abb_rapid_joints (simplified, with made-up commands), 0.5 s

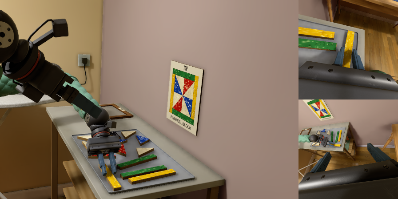R joints -6 76 65 124 -75 93 17, 466 -568 372, 74 32 -60, 31 -94 -12, 110. L joints 98 23 -100 109 -76 32 -13, 664 -231 29, -2 -77 -64, -100 3 0, 24. Torso joints 468. Base. Camera 311 -1188 540, 44 87 -24, 90 -44 7
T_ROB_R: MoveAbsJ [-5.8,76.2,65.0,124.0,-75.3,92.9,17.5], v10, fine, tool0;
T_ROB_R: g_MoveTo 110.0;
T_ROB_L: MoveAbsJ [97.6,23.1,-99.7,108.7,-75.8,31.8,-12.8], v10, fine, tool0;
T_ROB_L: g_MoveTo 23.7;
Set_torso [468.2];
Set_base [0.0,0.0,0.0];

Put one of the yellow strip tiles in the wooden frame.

T_ROB_R: MoveAbsJ [-5.7,76.2,65.0,124.1,-75.2,93.0,17.6], v10, fine, tool0;
T_ROB_L: MoveAbsJ [101.5,27.7,-100.6,111.7,-78.6,31.1,-5.4], v150, fine, tool0;
T_ROB_L: g_MoveTo 13.7;
